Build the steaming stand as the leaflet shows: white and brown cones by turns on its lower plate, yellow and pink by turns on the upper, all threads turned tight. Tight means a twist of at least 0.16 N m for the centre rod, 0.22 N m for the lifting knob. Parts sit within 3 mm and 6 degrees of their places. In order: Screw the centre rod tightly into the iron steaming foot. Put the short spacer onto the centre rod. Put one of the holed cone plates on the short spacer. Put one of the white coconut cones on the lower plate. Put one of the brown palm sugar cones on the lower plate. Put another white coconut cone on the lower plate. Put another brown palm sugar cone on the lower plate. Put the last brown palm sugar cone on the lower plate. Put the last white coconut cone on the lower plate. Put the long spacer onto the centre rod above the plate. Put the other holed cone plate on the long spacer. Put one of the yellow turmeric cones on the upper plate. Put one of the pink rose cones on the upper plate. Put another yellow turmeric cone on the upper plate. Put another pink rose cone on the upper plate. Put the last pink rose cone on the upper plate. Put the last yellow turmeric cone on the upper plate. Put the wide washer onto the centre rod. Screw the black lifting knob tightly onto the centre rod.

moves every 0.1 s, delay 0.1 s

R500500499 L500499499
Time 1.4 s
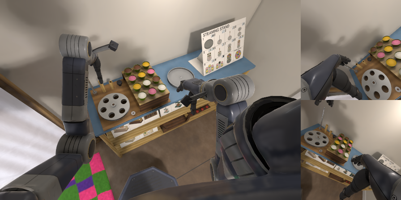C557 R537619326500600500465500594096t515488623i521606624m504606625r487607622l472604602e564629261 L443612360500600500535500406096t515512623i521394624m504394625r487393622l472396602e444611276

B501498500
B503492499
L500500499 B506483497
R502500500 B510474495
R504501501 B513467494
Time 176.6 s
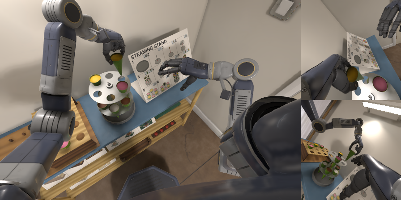C557 R522605341445582517422443525096t515488623i521606624m504606625r487607622l472604602e571627270 L466595362500600500440500420029t515484624i515424626m506456568r490459561l479460555e432594288

hold
L499500498
hold
L499499498
L499508498
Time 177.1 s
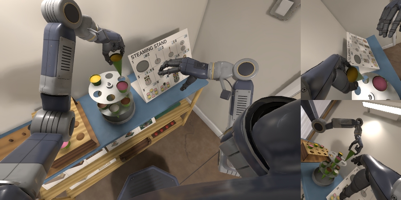C557 R522605341445582517422443525096t515488623i521606624m504606625r487607622l472604602e571627270 L466595362500600500440500420029t515484624i515424626m506456568r490459561l479460555e432594288

L499525498
L499539498
L499545498e498522483
L499541498
L500530498500500500500
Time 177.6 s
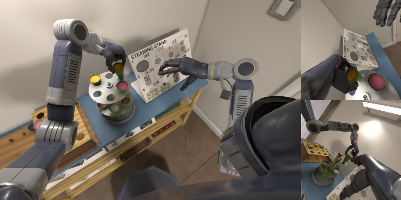C557 R522605341445582517422443525096t515488623i521606624m504606625r487607622l472604602e571627270 L465610362500600500440500420029t515484624i515424626m506456568r490459561l479460555e431602282

L500517498
hold
L499500499
hold
hold
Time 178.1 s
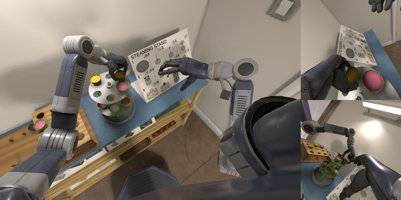C557 R522605341445582517422443525096t515488623i521606624m504606625r487607622l472604602e571627270 L465619362500600500440500420029t515484624i515424626m506456568r490459561l479460555e431607278

L500499499t500498500i500502500
L500500499t499500500i500501500
Lt500502500i500499500
Lt500503500i500497500
Lt500504500i500496500
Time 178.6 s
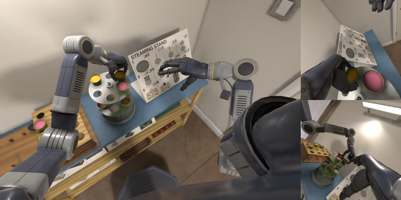C557 R522605341445582517422443525096t515488623i521606624m504606625r487607622l472604602e571627270 L465619362500600500440500420030t515486624i515424626m506456568r490459561l479460555e432607278

L499497498t500507500i500491500m500500502r500500501l500500501
L499482498i500491500m500500503r500500502l500500502
L497467496m500500504
L489467485500499500500i500498499m500500503r500500502l500500502
L478477473500498500500m500500502r500500502
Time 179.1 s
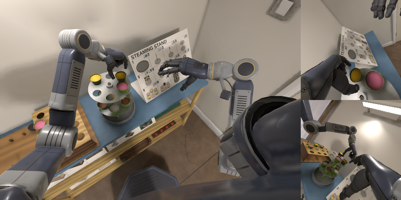C557 R522605341445582517422443525096t515488623i521606624m504606625r487607622l472604602e571627270 L465612362500600500440500420043t515493624i515413626m506457571r490459563l478460557e431604281

L470493466500498500500m500500502
L467507462499498500500m500500501r500500502l500500501
L466514461499497500500
L467514461499497500500l501501501
L467514460499497500500
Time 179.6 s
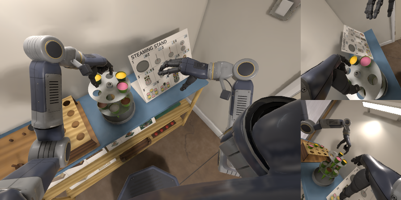C557 R522605341445582517422443525096t515488623i521606624m504606625r487607622l472604602e571627270 L450609344500600500443500418044t515494624i515412625m506457574r490459566l478460559e425612271

L467514460
L467514461500498500500
L467514461500497500500
L466514461499497500500
L467513461499498500500
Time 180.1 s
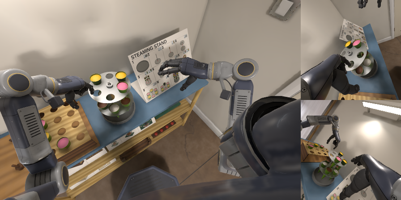C557 R522605341445582517422443525096t515488623i521606624m504606625r487607622l472604602e571627270 L432617324500600501448501415044t515494624i515412625m506457574r491459566l479461560e424622252

L467513461499498500500
L467514461499497500500
L468516462499497500500
L470520464500498500500
L475529470500498500500
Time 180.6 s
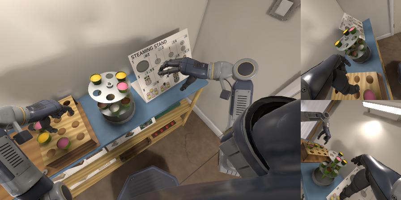C557 R522605341445582517422443525096t515488623i521606624m504606625r487607622l472604602e571627270 L414625303500600500452500412044t515494624i515412625m506457574r491459566l479461560e429628238

L480537476
L488541485499499501500
L495538493
L498524497
L499509498
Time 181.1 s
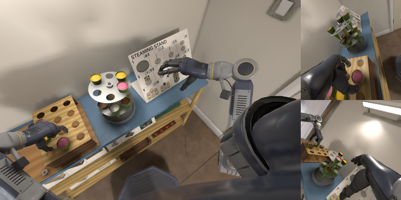C557 R522605341445582517422443525096t515488623i521606624m504606625r487607622l472604602e571627271 L405644292500600500454500411044t515494624i515412625m506457574r491459566l479461560e440631229

hold
hold
hold
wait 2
L502500500
hold
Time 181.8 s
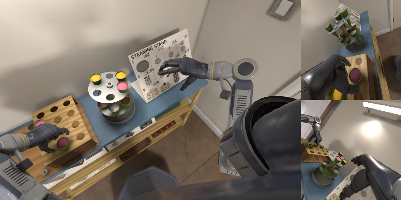C557 R522605341445582517422443525096t515488623i521606624m504606625r487607622l472604602e571627270 L405646292500600500455500411044t515494624i515412625m506457574r491459566l479461560e441631228

L501499500
hold
hold
L499506499t500496500i500506500
L499512499t500495500
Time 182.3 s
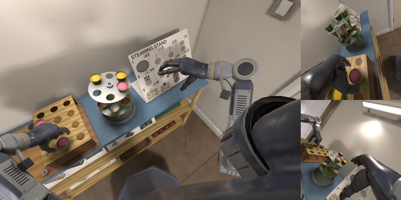C557 R522605341445582517422443525096t515488623i521606624m504606625r487607622l472604602e571627270 L405646292500600500454500411044t515493624i515413625m506457574r491459566l479461560e441631228

L500513499t500495500i500506500
L500510499t500496500i500506500
L500506499t500497500
L500503499t500497500i500505500
Lt500496500i500505500
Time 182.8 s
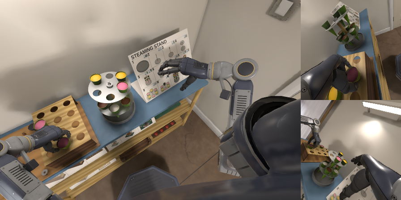C557 R522605341445582517422443525096t515488623i521606624m504606625r487607622l472604602e571627270 L405652292500600500455500411032t515487624i515422625m506457574r491459566l479461560e443631227

Lt500496500i500499500
Lt500496500
Lt500498500i500504500r500500499
Lt500497500m500500497r500500497l500500498
L500497499i500505500
L500485499t501496500i501505500m500500497r499500497l500500497
L500471499m500500497r499500497
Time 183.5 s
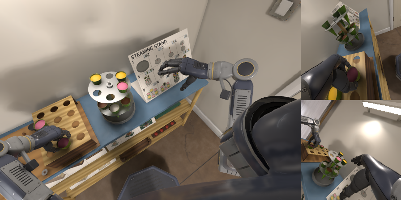C557 R522605341445582517422443525096t515488623i521606624m504606625r487607622l472604602e571627270 L405652292500600500454500411029t515484624i515424625m506457572r491459564l479461558e443631227

L501458500t500495499r500499498l500499498
L502451502
L509454511
L517460521500500499500
L523465529
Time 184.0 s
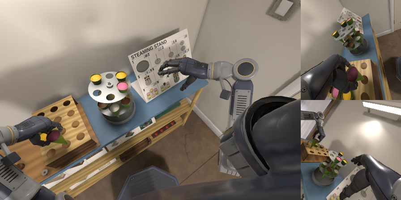C557 R522605341445582517422443525096t515488623i521606624m504606625r487607622l472604602e571627271 L407631295499600500455500411028t515484624i515424626m506457569r490459561l479460555e433629234

L525468532e477489525
L526470533
L526470533
L526470533e483481532
L526470533e476476529
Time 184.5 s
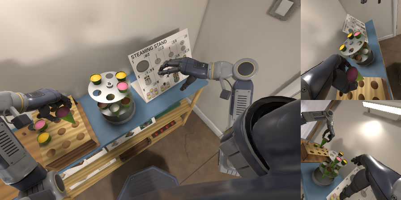C557 R522605341445582517422443525096t515488623i521606624m504606625r487607622l472604602e571627270 L420613312500600500454500411028t515484624i515424626m506457569r490459561l479460555e421623249

L526470533e471471527
L526470532e477469529
L526470532e489469533
L525472532
L521486526
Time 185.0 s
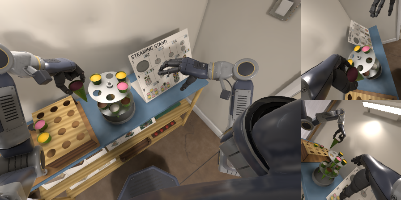C557 R522605341445582517422443525096t515488623i521606624m504606625r487607622l472604602e571627270 L435597331500600499454499411028t515484624i515424626m506457569r490459561l479460555e410607266

L514501517
L507505508
L502502502t502496500i500505499m500500499r500500499
hold
hold
